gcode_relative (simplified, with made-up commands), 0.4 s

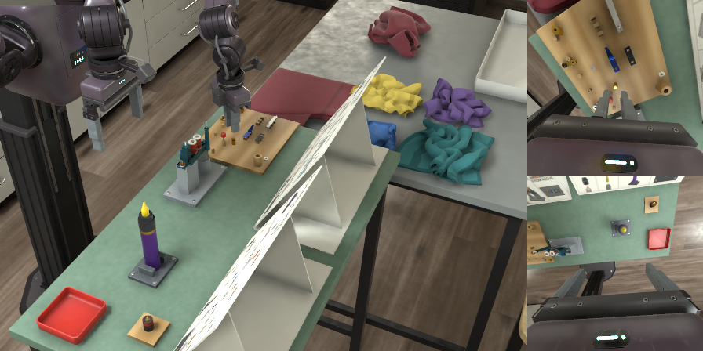R 442 -289 328, 0 0 -100, 0 -100 0, 110. L 448 133 73, 0 1 -100, 87 -50 0, 19. Base. Camera 1134 -1083 1047, -34 69 -63, 90 44 0

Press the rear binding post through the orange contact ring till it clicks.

T1 G91 G1 X-0.3 Y-0.2 Z0.1
T2 G91 G1 X-0.3 Y-0.4 Z-11.7
